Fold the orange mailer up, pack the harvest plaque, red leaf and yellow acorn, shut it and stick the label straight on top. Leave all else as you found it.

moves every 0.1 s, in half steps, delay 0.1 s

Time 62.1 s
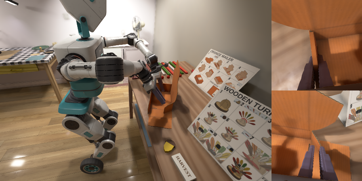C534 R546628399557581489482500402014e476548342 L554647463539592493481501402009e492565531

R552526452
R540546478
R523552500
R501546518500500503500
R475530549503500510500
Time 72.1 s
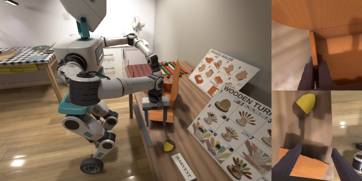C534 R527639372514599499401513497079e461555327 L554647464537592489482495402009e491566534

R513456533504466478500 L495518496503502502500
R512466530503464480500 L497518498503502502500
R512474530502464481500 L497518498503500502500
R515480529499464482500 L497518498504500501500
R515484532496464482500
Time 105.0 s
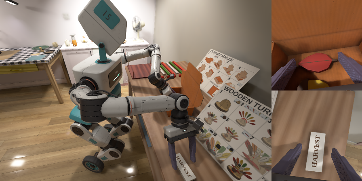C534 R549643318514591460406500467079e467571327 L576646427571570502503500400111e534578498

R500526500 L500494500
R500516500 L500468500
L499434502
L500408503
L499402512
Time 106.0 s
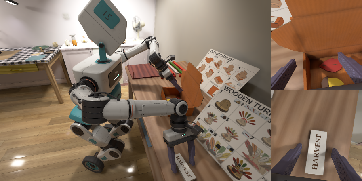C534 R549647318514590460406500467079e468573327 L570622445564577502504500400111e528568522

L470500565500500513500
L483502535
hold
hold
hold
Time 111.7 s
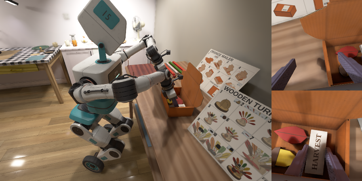C534 R566644409545589502503501400044e489570351 L564621457558581502504500400111e525569531

R497498498498502506500
R501496496498516506500
R502498494499528502500
R501504496500520500500
R500510497500508500500
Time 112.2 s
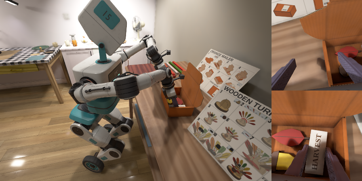C534 R566644409542591496490500401044e491569354 L564622457558582502504500400111e525569531

R498512499
R500510500
hold
hold
R500502500500500500510 L504486495492488501460
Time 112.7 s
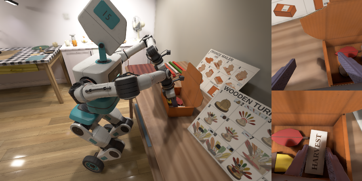C534 R566646408542591495489500401044e491570355 L564622457558581502504500400111e525569531

R500502500500500500509 L506468489483476499460
L505462484480470500460e496478482
L505462484480470500460
L507462485480470500462
L508462486480470500500
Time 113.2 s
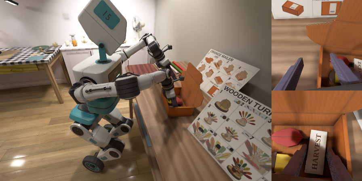C534 R566647408541591495489500401053e491570355 L565612454557582503530483406071e525564526

L507462485480472500500
R502494501 L505462486480472500500
R502466501 L505462486480472500500
R500434500 L507464485480470500500
R496410495 L505462484480470500500
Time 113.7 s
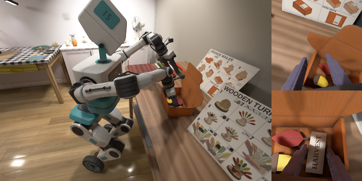C534 R566639408542591495489500401053e490567355 L567602450556583503554466423050e524560521

R492402484500498497500e472458491 L505462486480472500500
R478418457499488494500e453466456 L505462486480472500500
R468450434501478493500 L507462485480470500500
R471500439501480493500 L506464482480470500500
R481540462500488497500 L507464485480472500500
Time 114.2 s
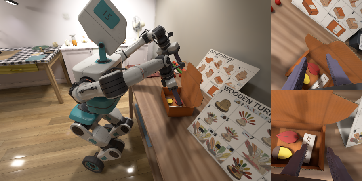C534 R560623397547588501501500400053e478562341 L568591445555583503572454448050e523556515

R492558484 L507464488480472500500
R498556496 L505462486480470500500
R498554499 L505462484481470498500
R500546500 L507462485481472498500e482474478
R500528500 L507464485478472498500e476468482
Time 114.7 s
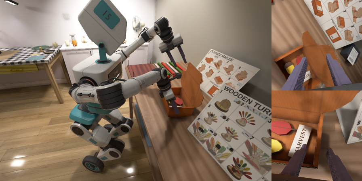C534 R559638395546589501503500400053e479569338 L570581441555584503582447479050e520551509

L508464486478472498500e480474480
L519472489483476499500
L532482492488482499500
L544496496493490499500
L548506500
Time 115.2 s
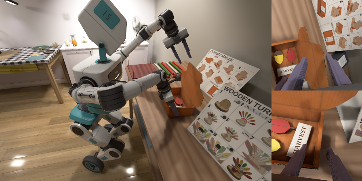C534 R559639395547589501503500400053e479569338 L577575439555584502584445503050e518549503

L532506502
L512502501501500498500
R500500500
hold
hold
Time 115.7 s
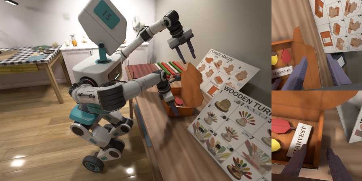C534 R559639395547589501503500400053e479569338 L581576439555584502583445503050e519550502

hold
L498500499
hold
L497498500
hold
L500500500
hold
R500500500500500500460 L508510499
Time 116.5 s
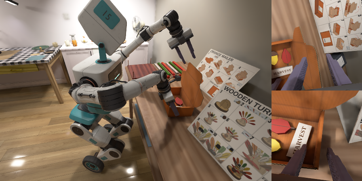C534 R559639395546589501503500400053e479569338 L581576439555583502583445503050e519550502

R500500500500500500460 L518524499
R500500500500500500460 L523534500
R500500500500500500460 L514538501
L506536499
L503536500
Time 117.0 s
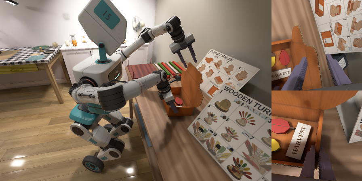C534 R559639395546589501503500400009e479569338 L584584439555583502583445503050e522553503

L503528500
hold
L499502502
hold
L500500500
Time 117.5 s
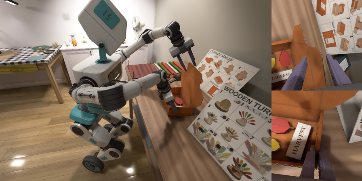C534 R559639395546589501503500400009e479569338 L585588439555583502583445503050e523555505

L500500500500500500460
L500500500500500500460
L500500500500500500460
L500500500500500500460
L500500500500500500475
R500500500
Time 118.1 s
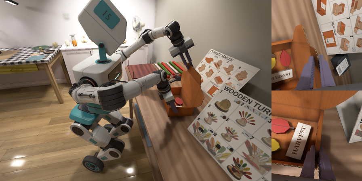C534 R560638395547588501502500400009e479569338 L584588439554584502584446503004e523555505

hold
hold
L490498500
L466504499
L453508499
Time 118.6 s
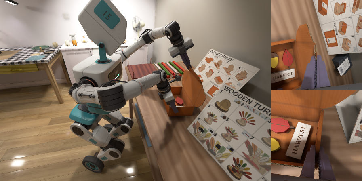C534 R560639395547588501503500400009e479569338 L581589439554584502584446503002e522554506

L456508498499498494500
L477512500500498487500
L507512501500498477500
L529514502501498470500
L539516502501498466500
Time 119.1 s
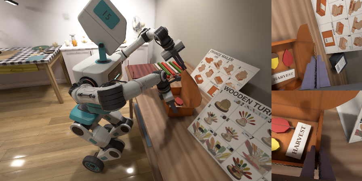C534 R559639395546589501502500400009e479569338 L578590439569573502573431503002e521553511

L539518502501498466500
L536520503501498466500
L533522503501498466500
L530524503501498466500e506506492
L509516502
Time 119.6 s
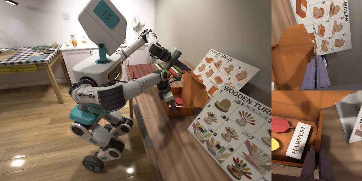C534 R559639395546589501502500400009e479569338 L586594439590545503544410502002e523555512

L474500500499498507500
L449492501500498523500
L437494499499498524500
L437502499499498517500
L440510499
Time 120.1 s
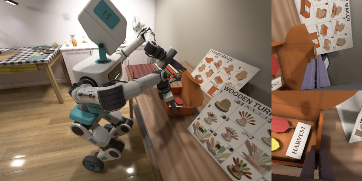C534 R559639395546589501503500400009e479569338 L574591439584554503554416502002e520552512

L456512498
L478510498
hold
L500508500
hold
L500500500500500500500
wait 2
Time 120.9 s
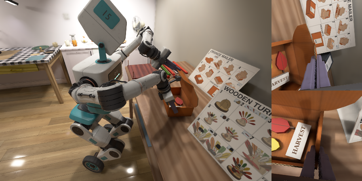C534 R559639395547588501503500400009e479569338 L568592438584554503554416502002e519550511

hold
L501500498500500500540
L500500500500500500540
L498502499500500500540
L500502500500500500540
L500500500500500500540
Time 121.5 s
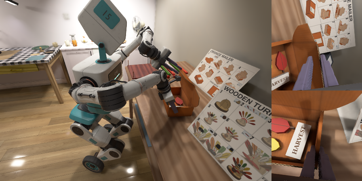C534 R559639395546589501503500400009e479569338 L568592438584554503554416502041e519550511

L500500500500500500540
L500500500500500500540
L500500500500500500540
L500500500500500500524
hold
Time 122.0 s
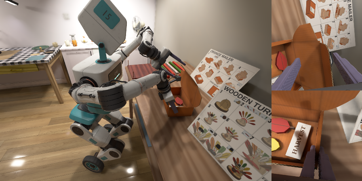C534 R559639395546589501503500400009e479569338 L568592438584554503554416502100e519550511

hold
L498484506500498510500
L494464511498498522500
L491468531494502528500
L488490554491506531500
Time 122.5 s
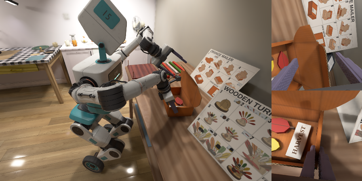C534 R559639395546589501503500400009e479569338 L567587440578563503563422503100e518550515

L489510573488510531500
L490524578487510530500
L493530578487510530500
L498532572488510531500
L517538543491506531500
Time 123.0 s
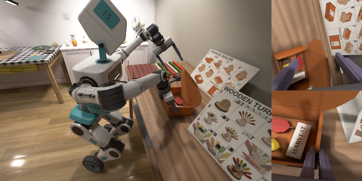C534 R559639395547589501503500400009e479569338 L565592460556582488583444504100e517562540

L543544510495502529500
L547544491500500523500
L534540489500500513500
L525536491e510508490
L519538492e505508496
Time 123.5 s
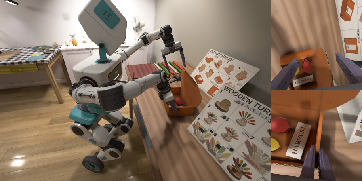C534 R559639395546589501503500400009e479569338 L574603462538591484593462504100e521568538

L516536492
L515536494500500500500
L511526496
hold
hold
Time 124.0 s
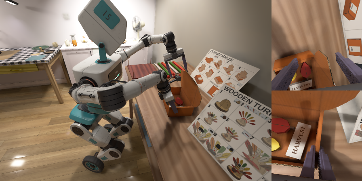C534 R559639395546589501503500400009e479569338 L577611460538591484592462504100e523570537

L500498500500500500460
L500500500500500500460
L500500500500500500460
L500500500
L500500500500500500460
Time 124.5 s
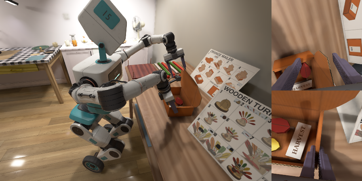C534 R559639395547589501503500400009e479569338 L577611460538591484592462504061e523570537

L500500500500500500460
L500500500500500500460
L500500500500500500460
L500500500500500500460
L498502499500500500476
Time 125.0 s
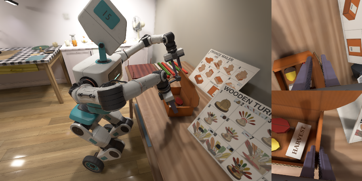C534 R559639395547589501503500400009e479569338 L578611460538591484592462504020e523570537

hold
hold
L500500500
hold
hold
